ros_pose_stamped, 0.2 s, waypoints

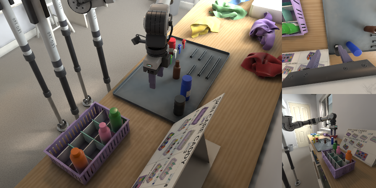R 730 -184 975, 0 0 -100, -12 99 0, 58. Base. Camera 1036 -719 1554, -40 56 -73, 84 54 -5
pose: {position: {x: 0.7302, y: -0.1835, z: 0.9751}, orientation: {x: -0.059, y: 0.998, z: -0.002, w: 0.001}}
gripper: {position: 0.0576}
base: {forward: 0.0000, left: 0.0000, turn_left: 0.000}

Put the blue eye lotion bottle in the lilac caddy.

pose: {position: {x: 0.7526, y: -0.1380, z: 0.9771}, orientation: {x: -0.232, y: 0.973, z: -0.002, w: 0.002}}
